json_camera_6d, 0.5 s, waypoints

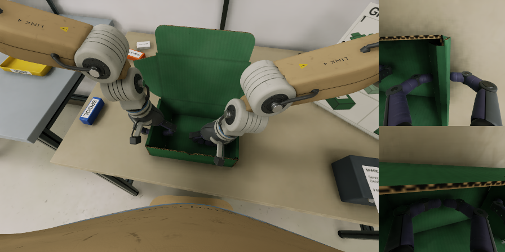R 45 54 568, -28 31 91, -95 -23 -22, 3, tips 0 -9 128, 0 10 130. L -96 26 567, 16 47 87, -98 -5 21, 28, tips 0 22 128, 0 -23 129. Base. Head 4 60. Camera 1324, 0 -50 -87
{"right": {"position": [0.045, 0.054, 0.568], "rotation": [-0.144, 0.921, -0.362, -0.948, -0.233, -0.218], "gripper": 0.003, "thumb": [0.000, -0.009, 0.128], "index": [0.000, 0.010, 0.130]}, "left": {"position": [-0.096, 0.026, 0.567], "rotation": [-0.140, 0.882, -0.450, -0.976, -0.048, 0.210], "gripper": 0.028, "thumb": [0.000, 0.022, 0.128], "index": [0.000, -0.023, 0.129]}, "base": [0.000, 0.000, 0.000], "head": [0.067, 1.045]}

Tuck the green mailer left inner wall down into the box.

{"right": {"position": [0.044, 0.061, 0.578], "rotation": [-0.144, 0.919, -0.368, -0.939, -0.245, -0.242], "gripper": 0.012, "thumb": [0.000, -0.018, 0.134], "index": [0.000, 0.010, 0.131]}, "left": {"position": [-0.102, 0.027, 0.570], "rotation": [-0.141, 0.880, -0.453, -0.979, -0.055, 0.198], "gripper": 0.006, "thumb": [0.000, 0.012, 0.127], "index": [0.000, -0.010, 0.126]}, "base": [0.000, 0.000, 0.000], "head": [0.066, 1.044]}
